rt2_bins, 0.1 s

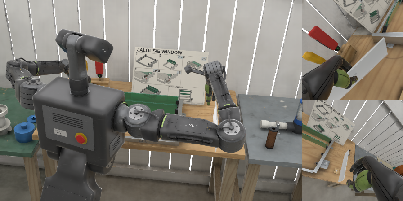R 418 -392 301, 1 1 -100, 100 0 1, 25, tips 15 27 125, 21 67 125, 4 67 126, -12 67 122, -27 70 109. L 608 337 63, 0 0 -100, -97 25 0, 0, tips 15 -38 124, 20 -54 126, 4 -52 124, -13 -49 121, -27 -50 109. Base. Camera -968 -630 1134, 80 29 -52, 36 -93 3

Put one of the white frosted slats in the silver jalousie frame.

0 128 128 128 128 128 128 187 128 128 128 128 128 128 128 128 128 128 128 128 128 128 128 128 128 128 128 128 128 255 128 128 128 128 128 128 128 128 128 128 128 128 128 128 128 128 128 128
